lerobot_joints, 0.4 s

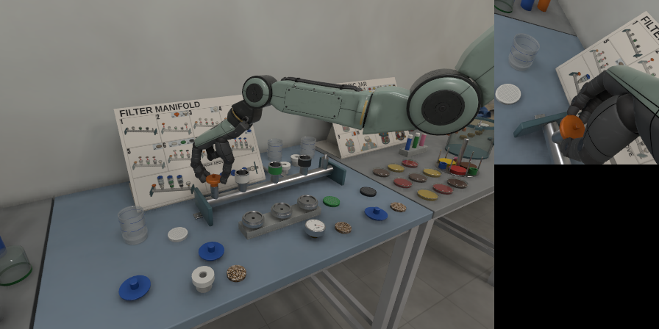R joints -8 30 64 6 -57 -10, 763 133 113, 1 0 -100, 96 28 1, 34, tips 19 27 148, 31 80 150, 7 80 149, -14 52 67. Torso joints 772. Camera 293 628 473, 53 -73 -43, -81 -58 0
{"j1.pos": -7.9, "j2.pos": 29.8, "j3.pos": 64.2, "j4.pos": 6.0, "j5.pos": -57.2, "j6.pos": -9.8, "grip.pos": 30, "thumb_x.pos": 19.1, "thumb_y.pos": 27.1, "thumb_z.pos": 148.4, "index_x.pos": 31.2, "index_y.pos": 80.2, "index_z.pos": 149.7, "middle_x.pos": 7.4, "middle_y.pos": 80.5, "middle_z.pos": 149.0, "ring_x.pos": -13.5, "ring_y.pos": 51.9, "ring_z.pos": 67.1, "t1.pos": 772.5}

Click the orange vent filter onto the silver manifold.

{"j1.pos": -7.9, "j2.pos": 29.3, "j3.pos": 65.7, "j4.pos": 5.8, "j5.pos": -58.4, "j6.pos": -9.7, "grip.pos": 32, "thumb_x.pos": 19.1, "thumb_y.pos": 26.1, "thumb_z.pos": 148.4, "index_x.pos": 31.2, "index_y.pos": 81.2, "index_z.pos": 149.7, "middle_x.pos": 7.4, "middle_y.pos": 81.5, "middle_z.pos": 149.0, "ring_x.pos": -13.5, "ring_y.pos": 52.0, "ring_z.pos": 67.0, "t1.pos": 772.1}
